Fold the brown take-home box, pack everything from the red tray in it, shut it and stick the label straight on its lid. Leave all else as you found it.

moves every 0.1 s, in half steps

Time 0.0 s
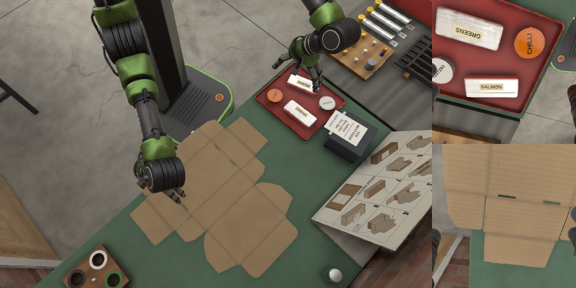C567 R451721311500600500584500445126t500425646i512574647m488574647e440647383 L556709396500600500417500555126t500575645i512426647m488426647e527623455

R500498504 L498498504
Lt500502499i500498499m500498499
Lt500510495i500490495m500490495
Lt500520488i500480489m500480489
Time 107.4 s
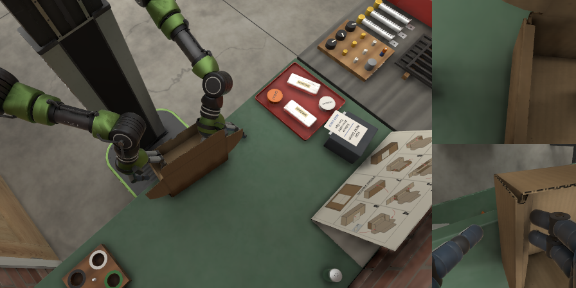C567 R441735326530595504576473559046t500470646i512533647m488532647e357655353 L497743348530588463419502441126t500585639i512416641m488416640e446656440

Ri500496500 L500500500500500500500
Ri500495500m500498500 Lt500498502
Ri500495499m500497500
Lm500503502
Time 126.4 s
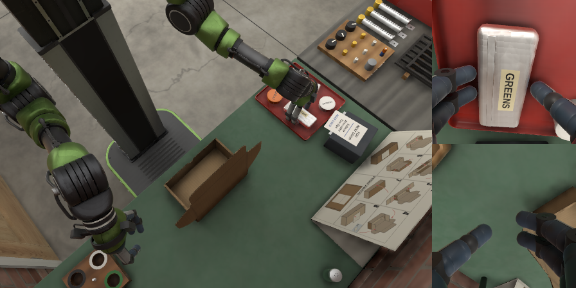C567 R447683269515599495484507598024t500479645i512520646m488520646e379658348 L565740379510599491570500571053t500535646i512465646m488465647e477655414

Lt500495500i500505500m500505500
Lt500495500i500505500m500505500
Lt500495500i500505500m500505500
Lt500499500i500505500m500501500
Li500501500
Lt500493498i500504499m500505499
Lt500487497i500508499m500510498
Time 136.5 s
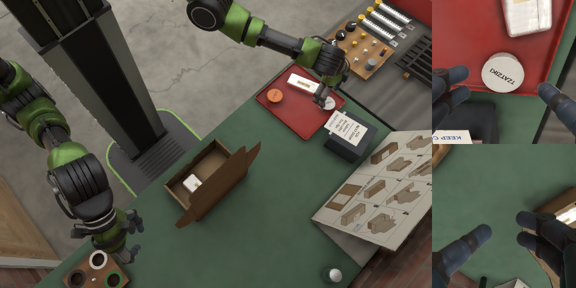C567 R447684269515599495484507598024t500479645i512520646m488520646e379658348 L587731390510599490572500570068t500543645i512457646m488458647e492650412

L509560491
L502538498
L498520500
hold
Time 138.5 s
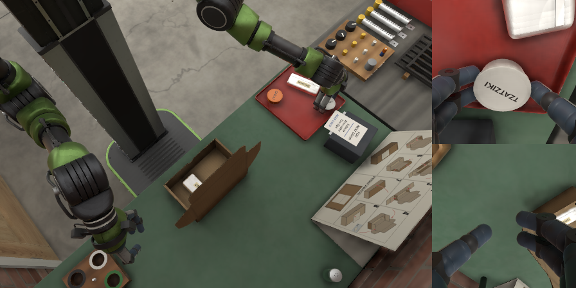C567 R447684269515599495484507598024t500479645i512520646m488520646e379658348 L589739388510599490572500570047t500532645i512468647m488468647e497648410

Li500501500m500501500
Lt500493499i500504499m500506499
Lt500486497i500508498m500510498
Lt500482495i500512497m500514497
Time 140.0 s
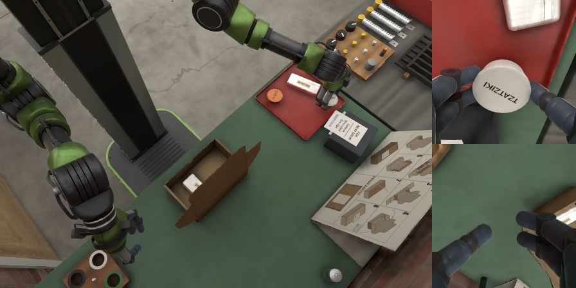C567 R448684269515599495484507598024t500479645i512520646m488520646e379658348 L589732388510599490572500570043t500529645i512470646m488469647e494649411

L498452502
hold
L498488500
hold
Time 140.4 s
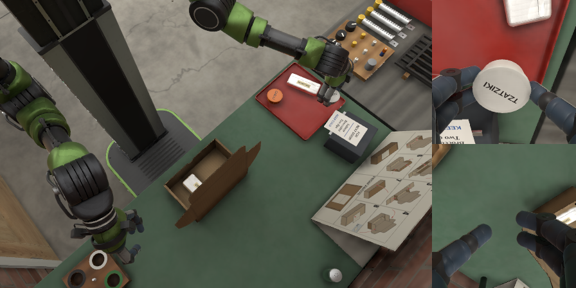C567 R447684269515599495484507598024t500479645i512520646m488520646e379658348 L589727388510599490572500570043t500529645i512470646m488469647e492650412

hold
hold
L487484493
L469470481
L443448465
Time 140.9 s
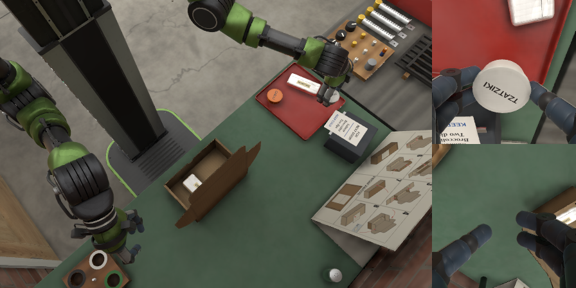C567 R448684269515599495484507598024t500479645i512520646m488520646e379658348 L587725387510599490571500570043t500529645i512470646m488469647e490651412

L414436451
L384440444
L360454444
L344472449
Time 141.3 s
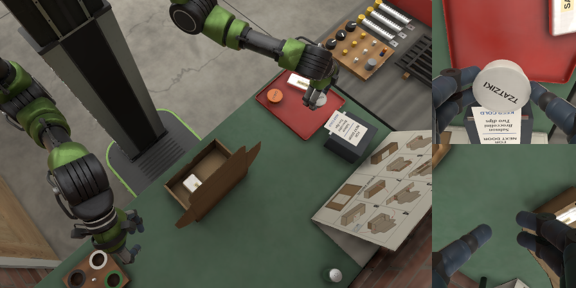C567 R447684269515599495484507598024t500479645i512520646m488520646e379658348 L571716378511599490572500570043t500529645i512470646m488470647e477655414

L335484452
L333492454500500502500
L333496452
L338496445
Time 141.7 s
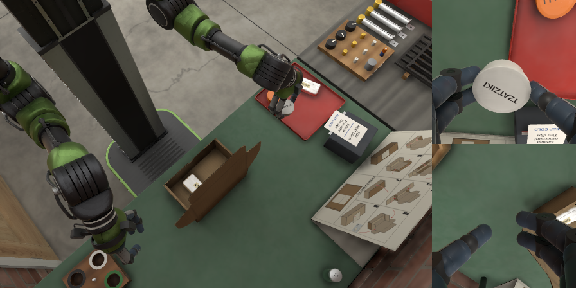C567 R447684269515599495484507598024t500479645i512520646m488520646e379658348 L544714370511599490571499570043t500529645i512470646m488470647e461658422

L343498435
L356498416
L368502397
L381504380
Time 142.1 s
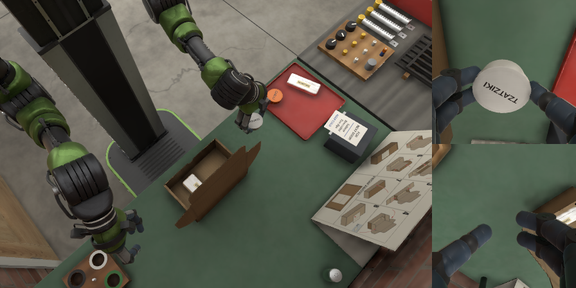C567 R447683269515599495484507598024t500479645i512520646m488520646e379658348 L519714357511599490571499570043t500529645i512470646m488470647e458658425

L391506367
L405510358
L418516355
L434536370500500502500
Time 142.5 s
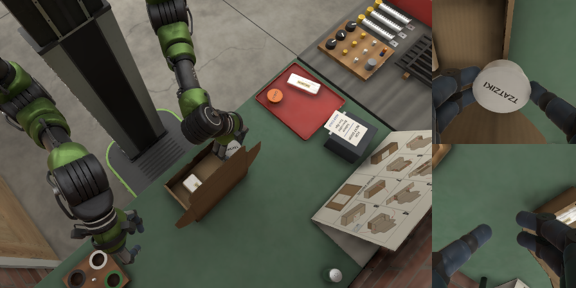C567 R447684269515599495484507598024t500479645i512520646m488520646e379658348 L503715334510599490571499570043t500529645i512470646m488470647e462656410

L451558394
L468584431
L483596464
L493592489
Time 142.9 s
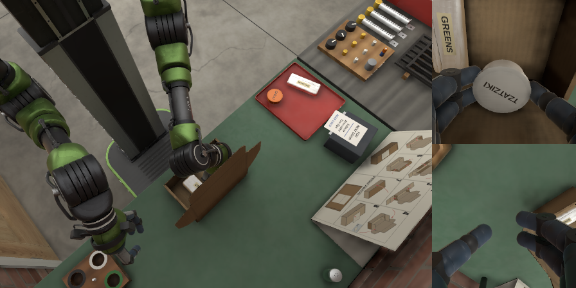C567 R447684269515599495484507598024t500479645i512520646m488520646e379658348 L497725320510599491571499570043t500529645i512470646m488470647e463653395

L498578500
L500554502
L500534502
hold
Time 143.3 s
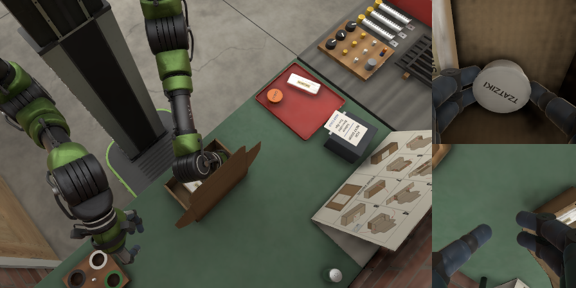C567 R447684269515599495484507598024t500479645i512520646m488520646e379658348 L497739319510599490571500570043t500529645i512470646m488470647e464651391

L500506502
hold
hold
hold
hold
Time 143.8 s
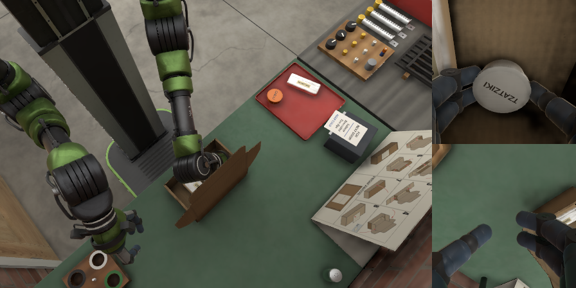C567 R447684269515599495484507598024t500479645i512520646m488520646e379658348 L497740319510599490571500570043t500529645i512469646m488469647e464651390

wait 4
Lt500493499i500507499m500508499
Lt500501500i500501500m500501500
Lt500501500i500498500m500499500
Lt500502500i500497500m500497500
Lt500503500i500496500m500496500
Lt500508500i500492500m500492500
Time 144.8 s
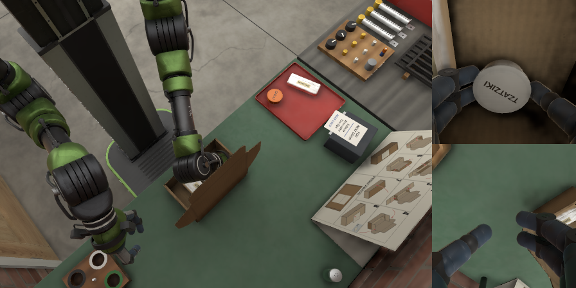C567 R447684269515599495484507598024t500479645i512520646m488520646e379658348 L497740319510599490571500570049t500533645i512467647m488467647e464651390

Lt500511501i500488500m500491500
Li500491500
Lt500505500i500496500
hold
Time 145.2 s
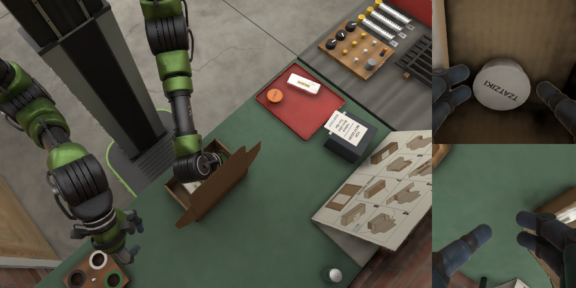C567 R447684269515599495484507598024t500479645i512520646m488520646e379658348 L497740319510599490571500570068t500543645i512457647m488458647e464651390

hold
L500496502
L500484502
L500468504
L498442504i500501500
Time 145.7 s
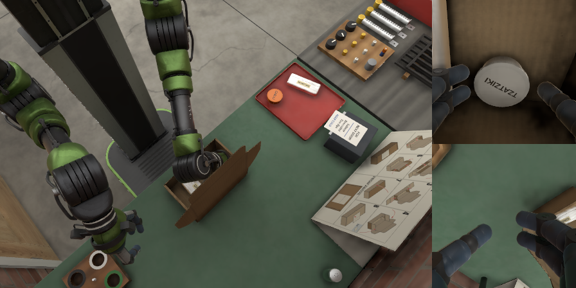C567 R447684269515599495484507598024t500479645i512520646m488520646e379658348 L497738319510599490571500570069t500543645i512457647m488458647e464651391

L494414503
L497398516
L503396536
L520414568
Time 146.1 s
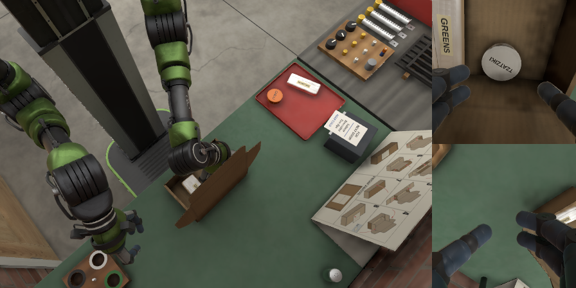C567 R447684269515599495484507598024t500479645i512520646m488520646e379658348 L496723321510599490571500570068t500543645i512458647m488458647e463654398

L540440604
L561464631500502500500
L580480645500506500500
L596488646502512500500
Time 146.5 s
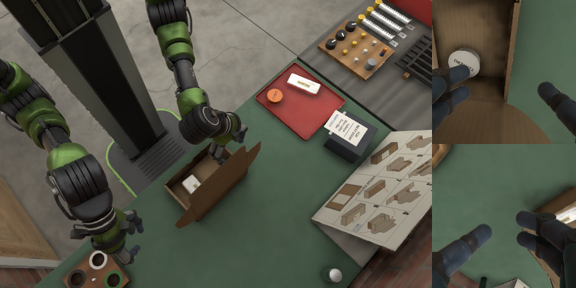C567 R447684269515599495484507598024t500479645i512520646m488520646e379658348 L505715339509599489572501569068t500543645i512458647m488458647e461657416

L609494641502518500500
L613496640502528498500
L609498643502540498500
L600502649502554498500
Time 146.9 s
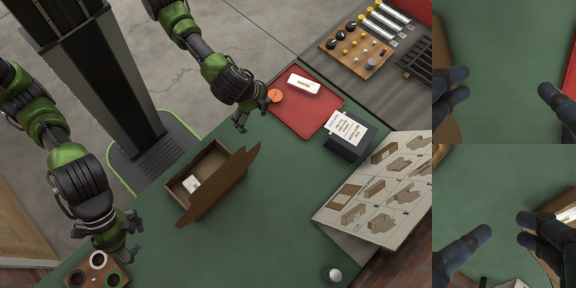C567 R447684269515599495484507598024t500479645i512520646m488520646e379658348 L523714363506599489582501558068t500543645i512458647m488458647e455658429

L590504654500564498500
L582514653500570496500
L574526647498570496500
L564536628498562494500
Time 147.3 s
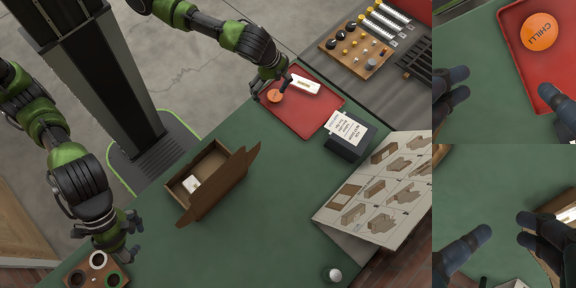C567 R447683269515599495484507598024t500479645i512520646m488520646e379658348 L537716388500599487597503523068t500543645i512458647m488458647e444656433

L552538599498548494500
L537530567498532494500
L519518538500518496500
L508508519
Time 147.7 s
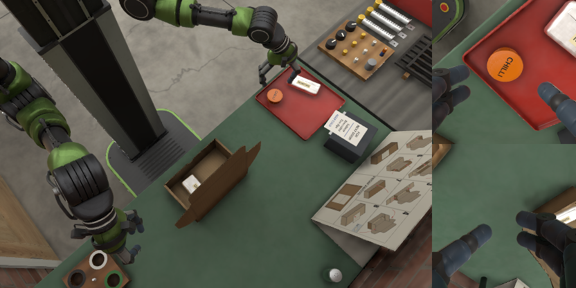C567 R448684269515599495484507598024t500479645i512520646m488520646e379658347 L544721401499599486600501500068t500543645i512458647m488458647e443656428

hold
hold
hold
hold
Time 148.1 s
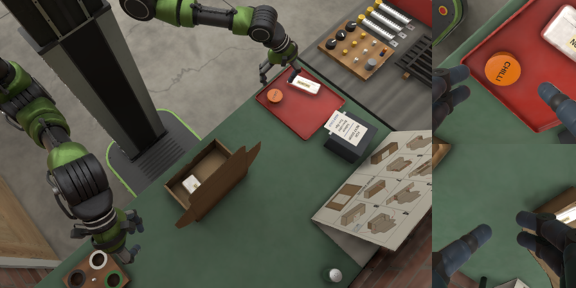C567 R447684269515599495484507598024t500479645i512520646m488520646e379658348 L544722402500599486600500499068t500543645i512458647m488458647e443656428

L498518494
L499538486
L500564480
L500578476
